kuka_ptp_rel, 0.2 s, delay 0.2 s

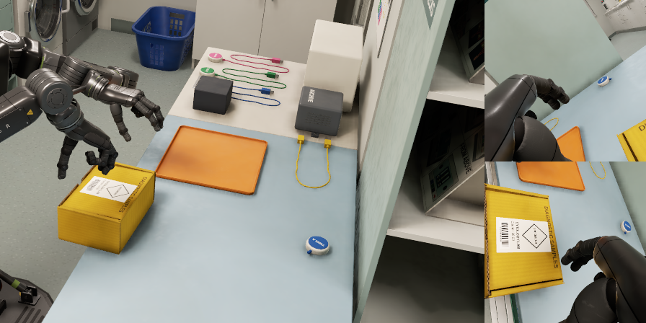R joints 118 59 -83 104 108 -82 1, 451 -227 1078, -9 -10 -99, 65 74 -14, 80, tips 15 -1 125, 24 94 126, 6 94 125, -10 40 66, -21 39 60. L joints 76 26 -60 131 15 -103 66, 494 48 1040, 55 -7 -83, -83 7 -56, 80, tips 15 1 125, 24 -94 125, 6 -95 126, -10 -40 66, -22 -39 60. Torso joints 223. Base. Camera 904 -1342 1853, -9 85 -52, 98 18 12

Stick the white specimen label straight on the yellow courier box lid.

R: GRIP(79.9)
L: PTP_REL {A1 -0.54, A2 -3.60, A3 -1.33, A4 0.67, A5 4.12, A6 -2.52, A7 1.01}
